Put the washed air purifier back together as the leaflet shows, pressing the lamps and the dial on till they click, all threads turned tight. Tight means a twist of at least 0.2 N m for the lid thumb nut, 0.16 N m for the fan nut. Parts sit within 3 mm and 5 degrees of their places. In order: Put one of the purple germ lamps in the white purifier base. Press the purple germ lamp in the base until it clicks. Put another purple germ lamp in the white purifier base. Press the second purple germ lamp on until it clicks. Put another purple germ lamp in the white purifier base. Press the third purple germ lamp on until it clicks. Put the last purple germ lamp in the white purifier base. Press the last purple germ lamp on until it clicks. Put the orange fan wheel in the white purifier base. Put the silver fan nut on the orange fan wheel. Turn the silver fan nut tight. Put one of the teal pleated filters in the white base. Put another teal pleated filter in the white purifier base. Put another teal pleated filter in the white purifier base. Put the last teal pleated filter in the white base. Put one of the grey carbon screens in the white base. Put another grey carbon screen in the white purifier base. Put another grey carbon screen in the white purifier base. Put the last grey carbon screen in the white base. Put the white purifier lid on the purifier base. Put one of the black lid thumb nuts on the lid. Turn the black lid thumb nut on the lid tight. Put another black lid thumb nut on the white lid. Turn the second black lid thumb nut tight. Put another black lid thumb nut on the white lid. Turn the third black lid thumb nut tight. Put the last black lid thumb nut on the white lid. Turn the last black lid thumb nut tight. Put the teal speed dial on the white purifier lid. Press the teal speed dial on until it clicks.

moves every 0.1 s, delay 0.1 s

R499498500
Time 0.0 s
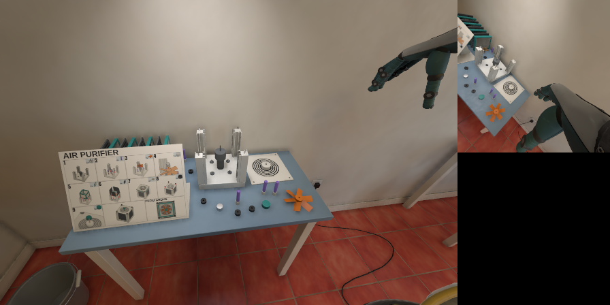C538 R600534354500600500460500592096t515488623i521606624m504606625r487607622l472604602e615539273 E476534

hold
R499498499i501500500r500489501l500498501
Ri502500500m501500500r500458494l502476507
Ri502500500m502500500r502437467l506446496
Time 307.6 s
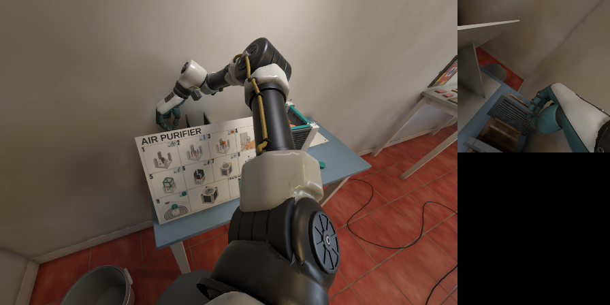C545 R450610392500600500408500461003t516540623i522558624m505558623r490540566l478539560e520534349 E436542

Rt502517492
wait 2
Ri500492497m501493496
Rt503515493
hold
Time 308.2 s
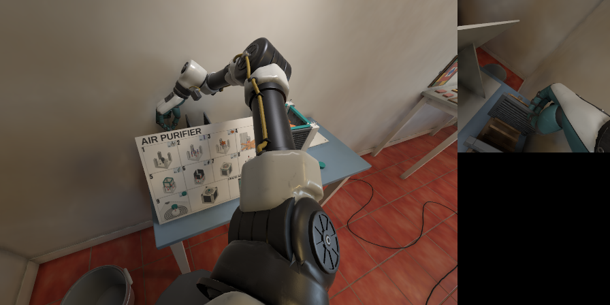C545 R450610392500600500408500461002t516541622i522558623m504558622r490540566l478539560e520534349 E436542

hold
R500491498
R500482498
R501469498
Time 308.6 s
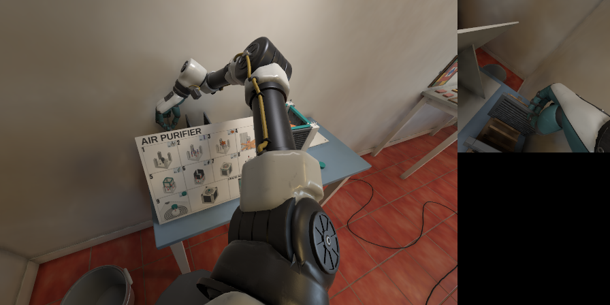C545 R450608392500600500408500461002t516541622i522558623m504558622r490540566l478539560e520533349 E436542

R501457497500499500500
R500448495500497500500
R499446492499496500500
R498445491499496501500
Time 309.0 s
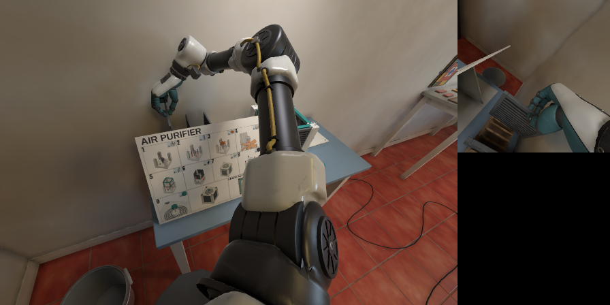C545 R450590391499600500409499458002t517541622i522558623m504557621r490540566l478539560e522528347 E436542

R498445491500496501500
R498445491500495501500
R498445491499495501500
R498447492499496501500
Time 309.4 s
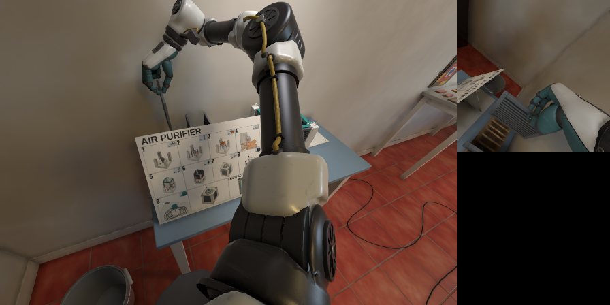C545 R449567388498600500412498452002t517541622i522558623m504557621r490540566l478539560e521520344 E436542

R499453492499496501500
R500465494
R500478495500498500500
R500489497
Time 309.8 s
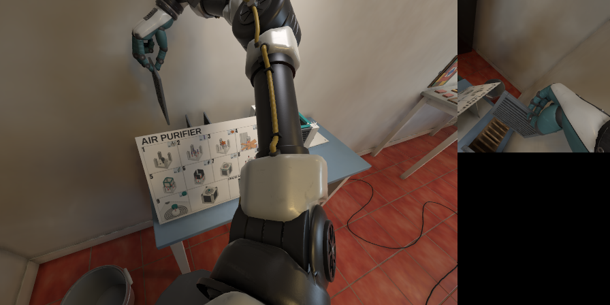C545 R448550386497600499415496448002t517541622i522558623m504557621r490540566l478539560e516514341 E436542

hold
hold
hold
hold
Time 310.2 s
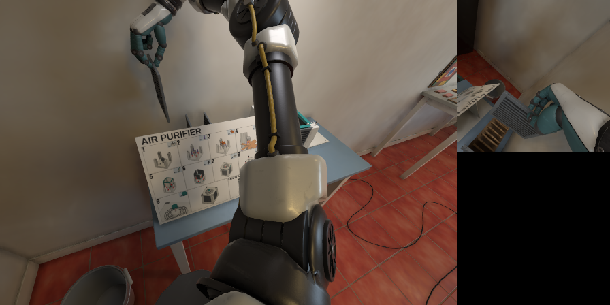C545 R448548386497600498415496447002t517541622i522558623m504557621r490540566l478539560e515513341 E436542

hold
B500499500
B498497498
B495493495
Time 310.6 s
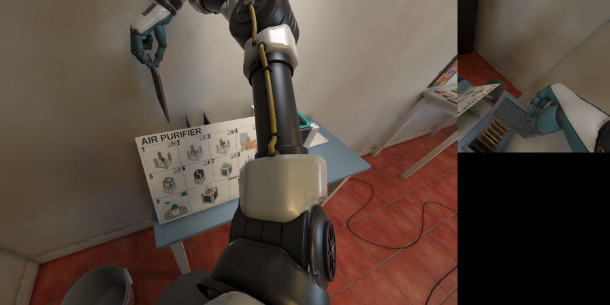C545 R448548386497600499415497447002t517541622i522558623m504557621r490540566l478539560e515513341 E436542

B493489493
B491485491
B489481489
B487478487
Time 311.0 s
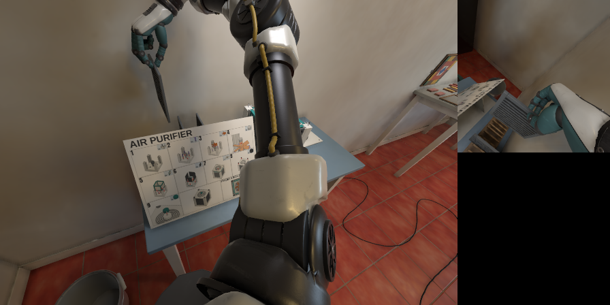C545 R449548387497600499415496447002t517541622i522558623m504557621r490540566l478539560e514514341 E436542

B485476485
B484474484
B482470482
B480468481
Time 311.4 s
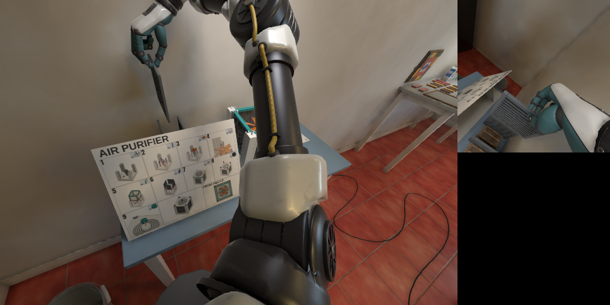C545 R448548386497600498415496447002t517541622i522558623m504557621r490540566l478539560e513514340 E436542

B479466479
B478465478
B477464477
B477463477
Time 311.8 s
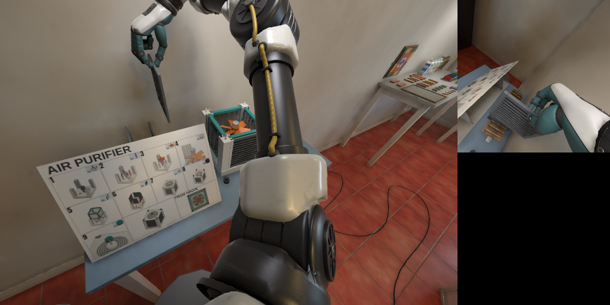C545 R448549386497600498415496447002t517541622i522558623m504557621r490540566l478539560e513513340 E436542

B477462477
B477462477
B476462477
B477463478
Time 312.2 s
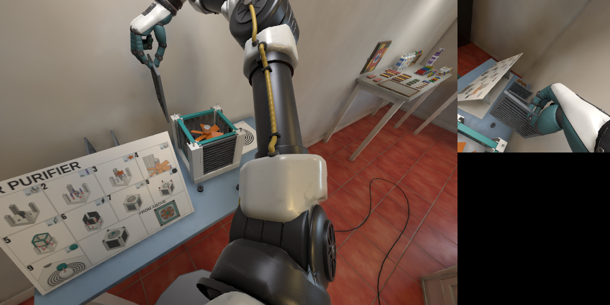C545 R448548386497600498415496447002t517541622i522558623m504557621r490540566l478539560e512513340 E436542

B477464478
B478465478
B479467479
B481469481
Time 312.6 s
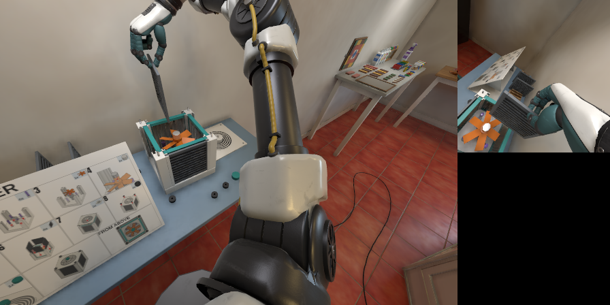C545 R448548386497600498415496447002t517541622i522558623m504557621r490540566l478539560e512513340 E436542

B483471483
B485474484
B486477486
B488480488
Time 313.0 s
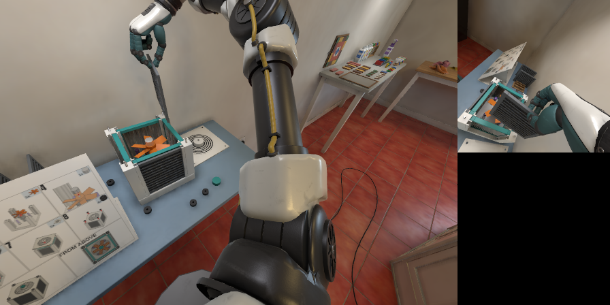C545 R448548386497600498415496447002t517541622i522558623m504557621r490540566l478539560e513513340 E436542

B490484490
B491487491
B494490494
B497494497
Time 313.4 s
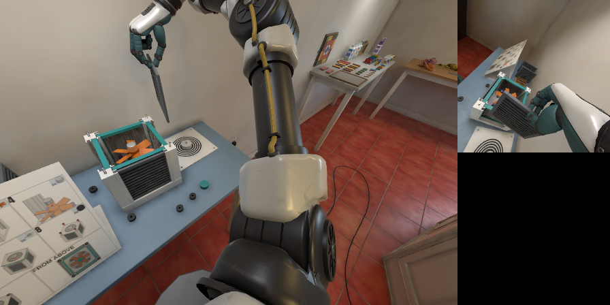C545 R448548386497600498415496447002t517541622i522558623m504557621r490540566l478539560e514513340 E436542

hold
hold
hold
hold
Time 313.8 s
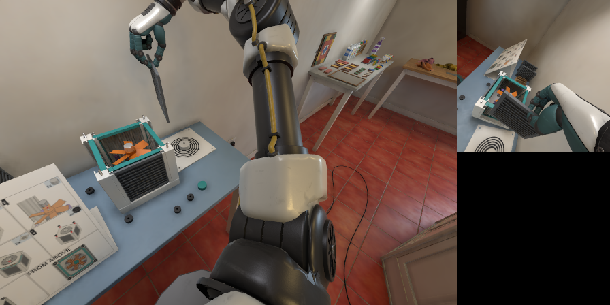C545 R448548386497600499415497447002t517541622i522558623m504557621r490540566l478539560e515513341 E436542

hold
R501500496500498501500
R499503492499495501500
R497508485499490502500
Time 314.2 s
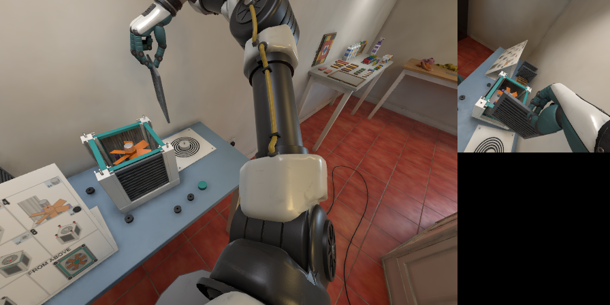C545 R448549385496600498416496445002t517541622i522558623m504557621r490540566l478539560e515513341 E436542

R495514480498487503500
R495517478498485503500
R495519480498486503500
R497517486498490502500
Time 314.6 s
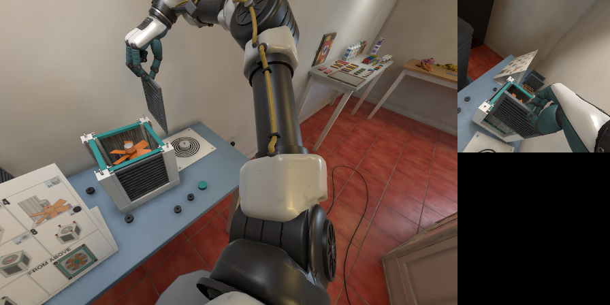C545 R446556378493600495429491430002t517541622i522558623m504557621r490540566l478539560e516514341 E436542

R500514493
R501507496500499500500
R501500497500499500500
hold
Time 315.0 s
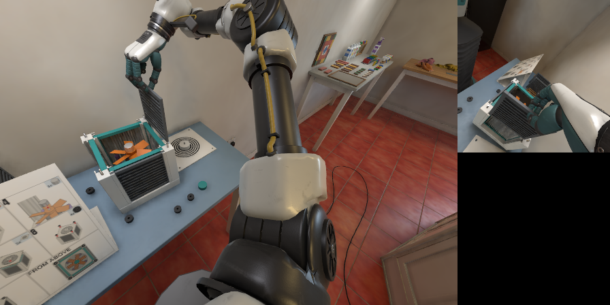C545 R445561375492599493433489426002t517541622i522558623m504557621r490540566l478539560e516515342 E436542

R500498498
hold
hold
hold
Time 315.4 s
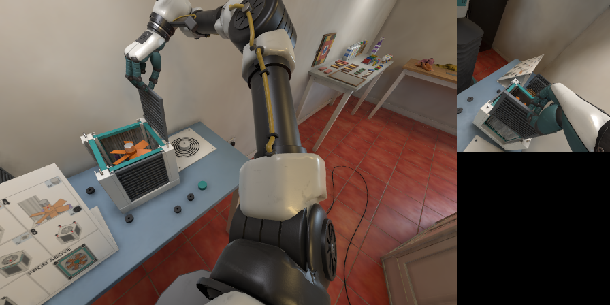C545 R445561375493599492434489426002t517541622i522558623m504557621r490540566l478539560e515516342 E436542

hold
R500498498500502499500
R498498499500504498500
R498499499501504497500
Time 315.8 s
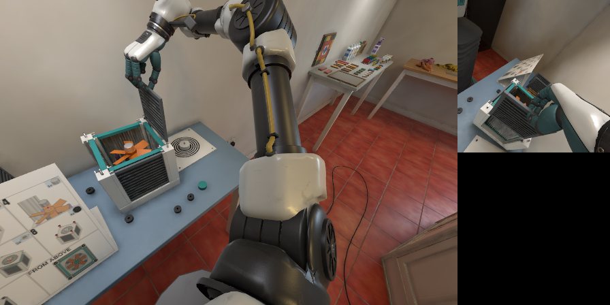C545 R445561376493599492432490427002t517541622i522558623m504557621r490540566l478539560e515515342 E436542

R498499498501503498500
R499498498500502499500
hold
hold
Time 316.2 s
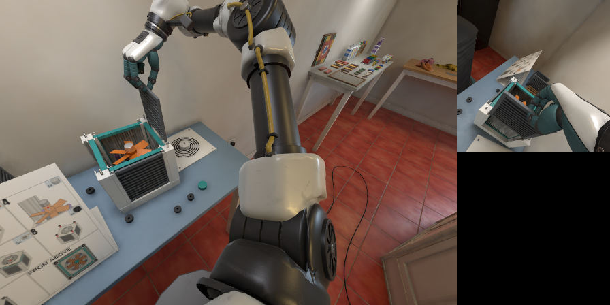C545 R444562376496600493429492430002t517541622i522558623m504557621r490540566l478539560e514515342 E436542

R501499498
hold
R501498498
hold
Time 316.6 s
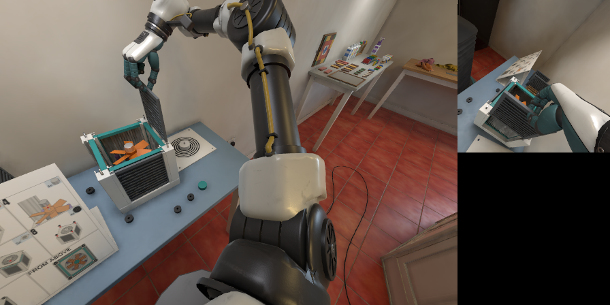C545 R444562376496600493429492430002t517541622i522558623m504557621r490540566l478539560e514515342 E436542

hold
R501498498500500499500
R500498498
hold
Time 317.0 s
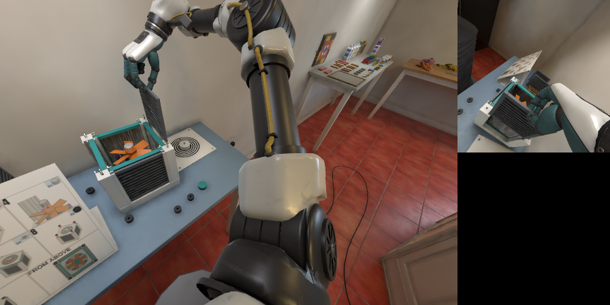C545 R444562376496600493429492430002t517541622i522558623m504557621r490540566l478539560e514515342 E436542

hold
hold
hold
hold
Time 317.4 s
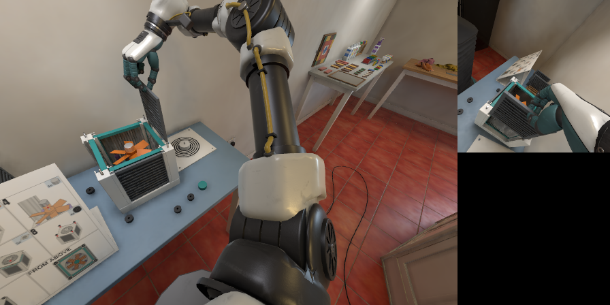C545 R444562376497600493429493430002t517541622i522558623m504557621r490540566l478539560e514515342 E436542

hold
R501499498
R502500498
R502501498
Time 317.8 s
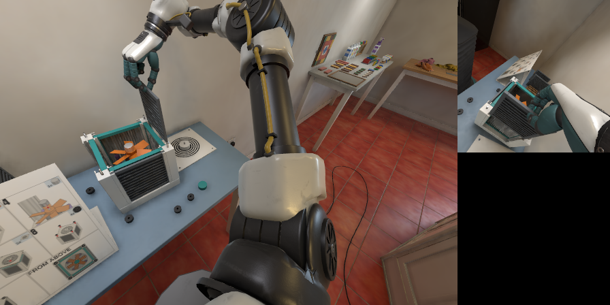C545 R444562376497600493429493430002t517541622i522558623m504557621r490540566l478539560e514515342 E436542

R501501498
R501501498
R501501498
R501501498
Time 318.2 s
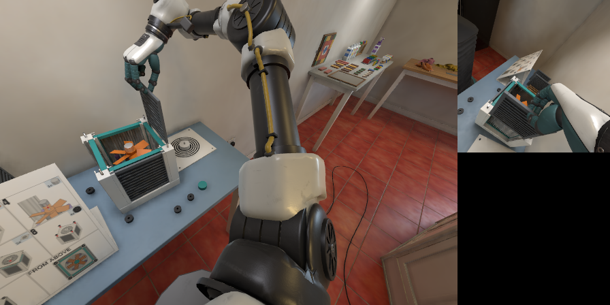C545 R444563376497600493429493430002t517541622i522558623m504557621r490540566l478539560e514515342 E436542

R500501498
R500501498
R501501498
R501500498
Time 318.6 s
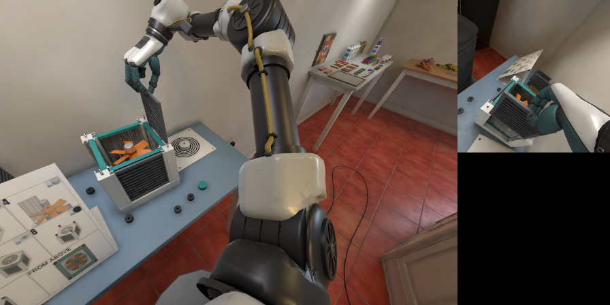C545 R444565376497600493429493430002t517541622i522558623m504557621r490540566l478539560e514516342 E436542

hold
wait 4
R501503498
R501510498
R500522498
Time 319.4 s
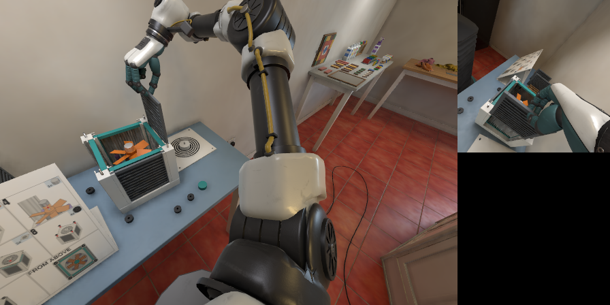C545 R444566376497600493429493430002t517541622i522558623m504557621r490540566l478539560e515516342 E436542

R500531498
R501536498
R501537498
R500538498
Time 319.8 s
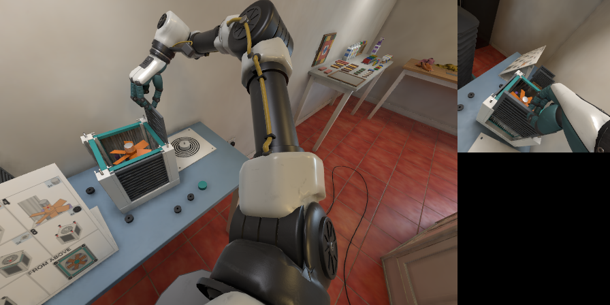C545 R444579376497600493429493430002t517541622i522558623m504557621r490540566l478539560e515520344 E436542

R500537498
R501529498
R501522498
R500515498
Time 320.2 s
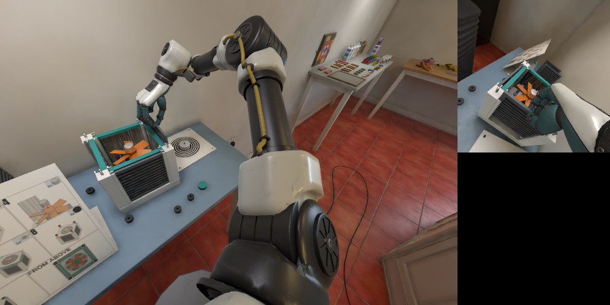C545 R444595375497600493429493430002t517541622i522558623m504557621r490540566l478539560e514526346 E436542

R501509498
R501503498
hold
hold
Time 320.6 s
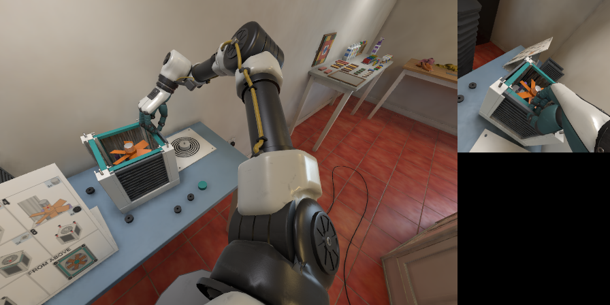C545 R444600375497600493429492430002t517541622i522558623m504557621r490540566l478539560e513527347 E436542

R500499499t501508497i500496499m500497499
Rt500501500i500499500m500499500
Rt500499500i500501500m500501500
hold
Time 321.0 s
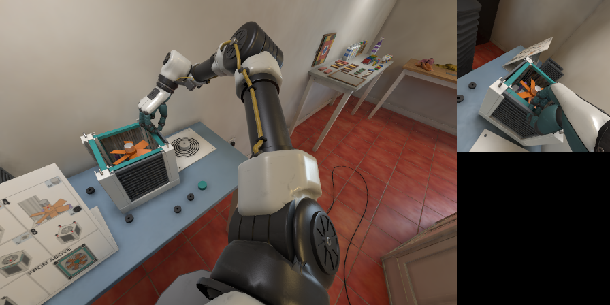C545 R444600376497600493429492430004t517539622i523558624m504558622r490540566l478539560e513528347 E436542

R501497499
R501492498
R500484499
R500477499501501499500t500497500m500500501
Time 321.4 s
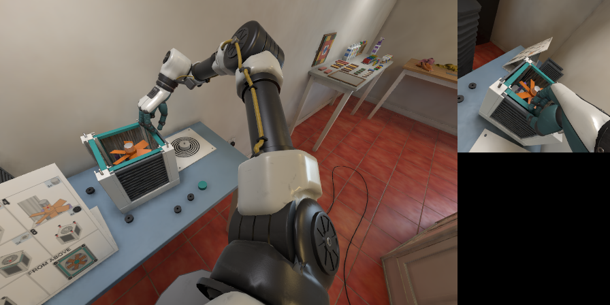C545 R444598376497600493429492430005t517539622i523559624m504558621r490540566l478539560e514527347 E436542

R498479502501504499500t499494501i501501501m501502502
R496488505502507499500t498493502i501502502m502503503
R495496507502508499500i501503501m502503502
R496498505501507500500t499497502m501503502
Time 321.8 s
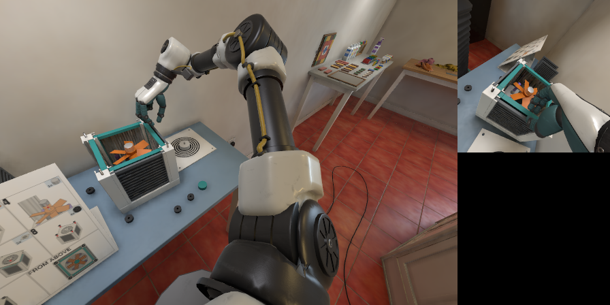C545 R442592378498600495424495435013t516533623i523561625m505561624r490540566l478539560e514525346 E436542

R498498502501504500500
Rt500499500
Ri500501501
hold
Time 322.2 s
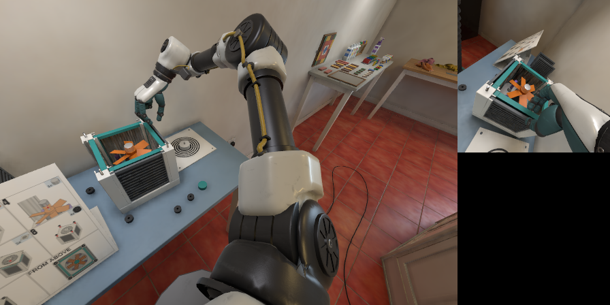C545 R441592379498600496421496439017t515531624i524563625m506563625r490540566l478539560e514524346 E436542

hold
B502503503
B507512513
B514524527
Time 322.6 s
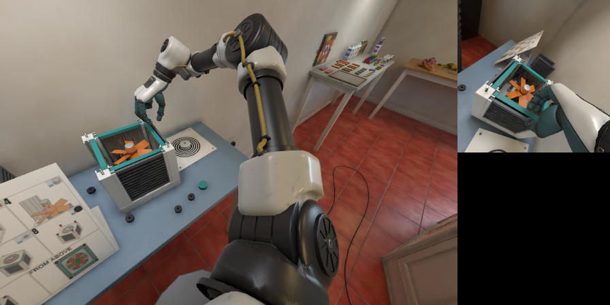C545 R441592379497600496421495439017t515531624i524563626m506563625r490540566l478539560e514524346 E436542

B520536540
B524545550
R497499497 B527550556
B528552558
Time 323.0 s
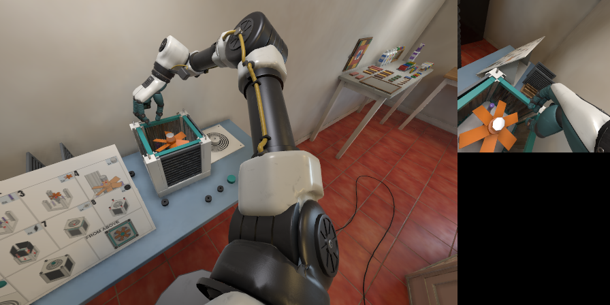C545 R441592378498600496421496439017t515531624i524563626m506563625r490540566l478539560e519524346 E436542

B527550556
B523545549
B519535539
B513524528
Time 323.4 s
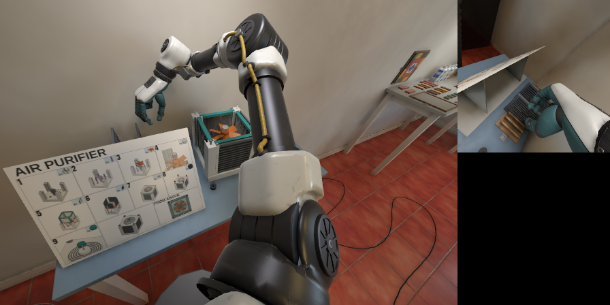C545 R442592379498600496421496439017t515531624i524563626m506563625r490540566l478539560e520524347 E436542

B506512514
hold
hold
hold
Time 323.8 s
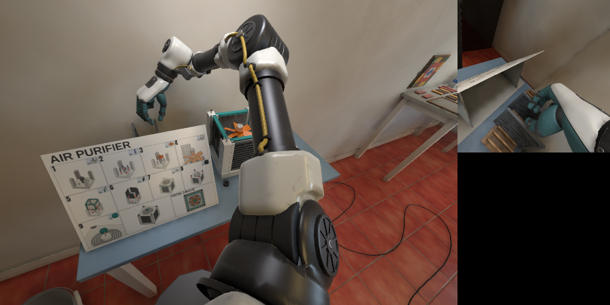C545 R443592380498600496421496439017t515531624i524563626m506563625r490540566l478539560e515525347 E436542

hold
hold
hold
hold
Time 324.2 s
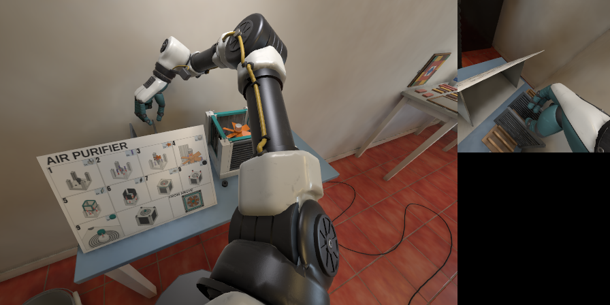C545 R441592379498600496421496439017t515531624i524563626m506563625r490540566l478539560e514524346 E436542

hold
R500499500500502500500t500499500i500501500m500501500
R498500502501504500500
R495503506502508499500
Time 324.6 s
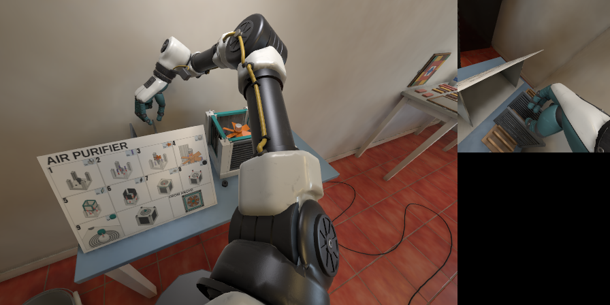C545 R441593380498600496420496440018t515530624i524564626m506563625r490540566l478539560e514524346 E436542

R492506510502511499500
R492509511502512499500
R493511510502511498500
R496511506501508499500
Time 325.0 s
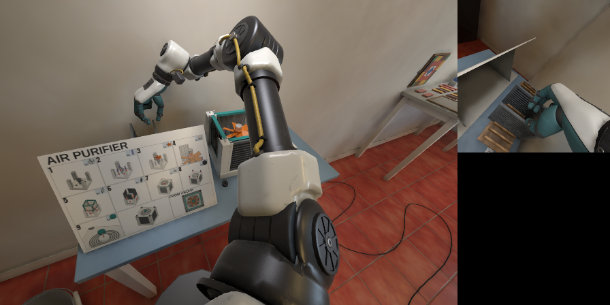C545 R438597385499600499412499453019t515530624i524564626m506564625r490540566l478539560e512525346 E436542

R499510501501504500500
R501505499
hold
hold
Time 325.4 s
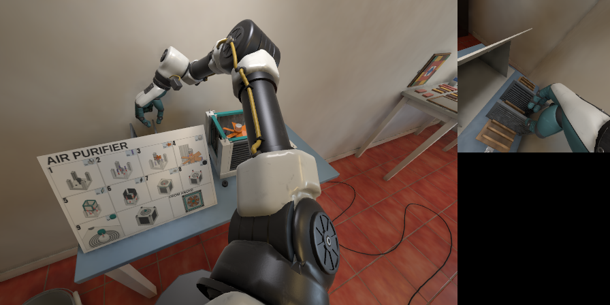C545 R437600386500600500409500458019t515530624i524564626m506564625r490540566l478539560e511527346 E436542

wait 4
R501503498
R501508497
R501515497
R501519498
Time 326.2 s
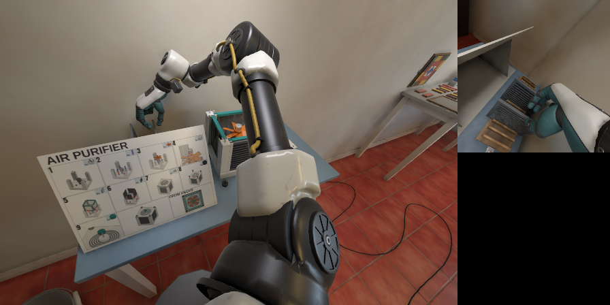C545 R437603386500600500409500458019t515530624i524564626m506564625r490540566l478539560e511527347 E436542

R502517498
R501511498
R501504498
hold
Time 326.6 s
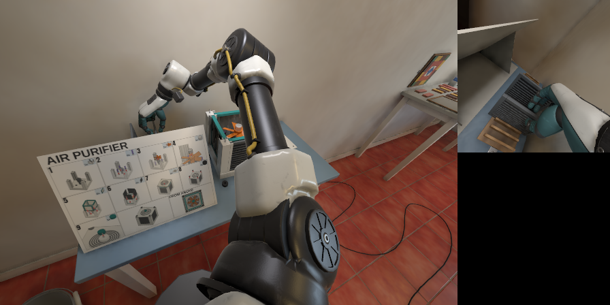C545 R437610386500600500409500458019t515530624i524564626m506564625r490540566l478539560e510530347 E436542

hold
Rt500508500i498494499m499493497
Rt502514497i498493498
Rt502515496i498493498m499493497
Rt503515495i499493498m499493497
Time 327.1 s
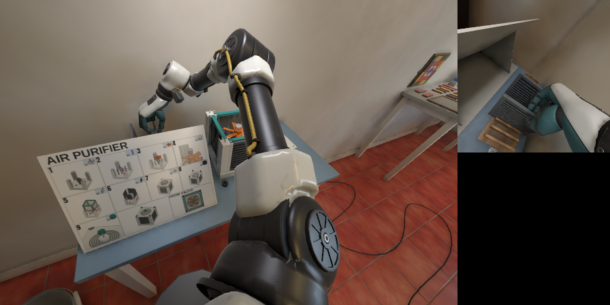C545 R437610386500600500409500458008t516536624i522560625m505559623r490540566l478539560e510530347 E436542

Rt502516493i499493497
Rt502517492m499493496
hold
hold
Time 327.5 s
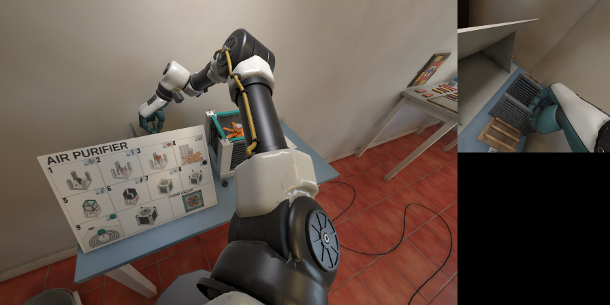C545 R437610386500600500409500458002t516541622i521558624m503558623r490540566l478539560e510530347 E436542

Ri500493498
hold
hold
R500491498
R501483498
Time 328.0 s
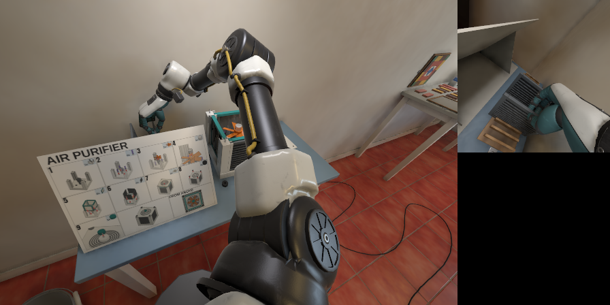C545 R437610386500600500409500458002t516541622i522558624m503558622r490540566l478539560e510530347 E436542

R502472498502497500500
R504466498504492500500
R507466497506488499500
R512471496507485499500
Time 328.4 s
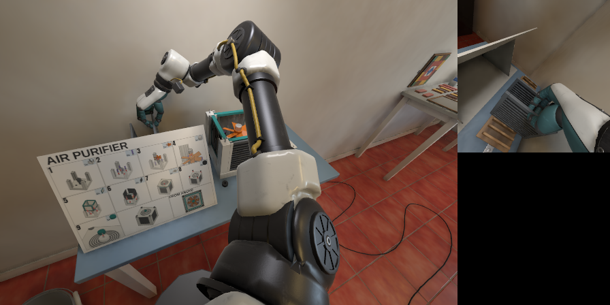C545 R438601386499600503412501453001t517541622i522559624m503557622r490540566l478539560e512527346 E436542

R517476496507483500500
R520480496507483500500
R522483495507482499500
R524485495507482499500
